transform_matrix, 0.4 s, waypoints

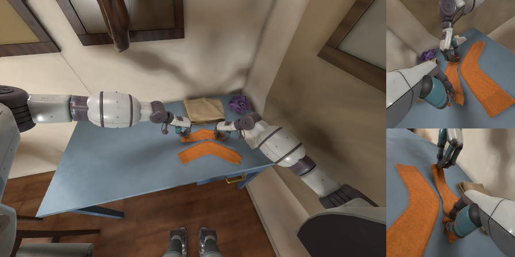R 589 -185 820, 1 1 -100, 56 83 2, 0, tips 23 53 151, 29 73 154, 6 69 152. L 566 59 884, -1 1 -100, -42 91 1, 0, tips 20 -52 151, 29 -69 155, 6 -66 153. Base. Head 0 52. Camera 101 0 1541, 62 0 -79, 0 -100 0
right matrix: -0.831 0.557 0.006 0.589 0.557 0.831 0.015 -0.185 0.003 0.015 -1.000 0.820; gripper: 0.000; thumb: 0.023 0.053 0.151; index: 0.029 0.073 0.154; middle: 0.006 0.069 0.152
left matrix: -0.909 -0.417 -0.006 0.566 -0.417 0.909 0.013 0.059 0.000 0.014 -1.000 0.884; gripper: 0.000; thumb: 0.020 -0.052 0.151; index: 0.029 -0.069 0.155; middle: 0.006 -0.066 0.153
base: 0.000 0.000 0.000
head: 0.001 0.908

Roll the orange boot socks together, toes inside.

right matrix: -0.831 0.557 0.004 0.584 0.557 0.831 0.011 -0.189 0.003 0.011 -1.000 0.827; thumb: 0.024 0.072 0.143; index: 0.029 0.056 0.148; middle: 0.006 0.063 0.150
left matrix: -0.909 -0.417 -0.006 0.564 -0.417 0.909 0.014 0.059 0.000 0.015 -1.000 0.883; thumb: 0.025 -0.074 0.142; index: 0.029 -0.050 0.147; middle: 0.006 -0.060 0.150
head: 0.003 0.909
